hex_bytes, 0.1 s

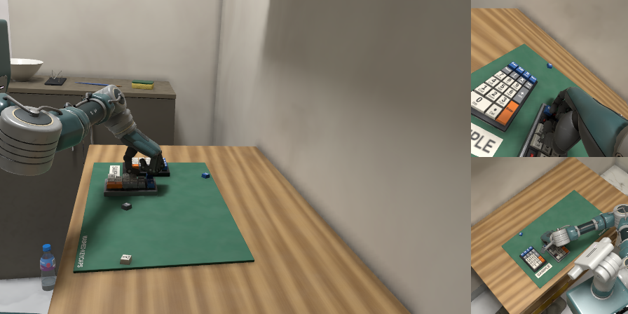R -210 431 1057, -7 100 0, 97 7 23, 8, tips 18 30 107, 18 62 106, 7 43 74, -10 40 66, -21 39 59. Base. Camera 463, 3 32 95, 100 -9 0

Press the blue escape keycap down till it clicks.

8098057AF800800800E80800800800800800800800800800800800800800800800800800800
